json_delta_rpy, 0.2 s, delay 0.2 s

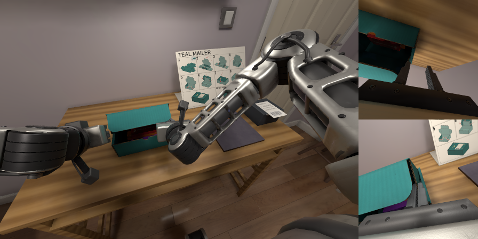R 476 -95 107, 91 -3 -41, -6 -100 -8, 2. L 445 141 131, 73 -2 -69, -2 100 -5, 40. Base. Head -17 41. Camera 120 -25 434, 72 -22 -66, -29 -96 0

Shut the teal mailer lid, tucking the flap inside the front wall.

{"right": {"grip": 0.00}, "left": {"position": {"x": 6.4, "y": 3.5, "z": 10.6}, "rotation": {"roll": -0.8, "pitch": 2.5, "yaw": -12.0}, "grip": 0.73}}
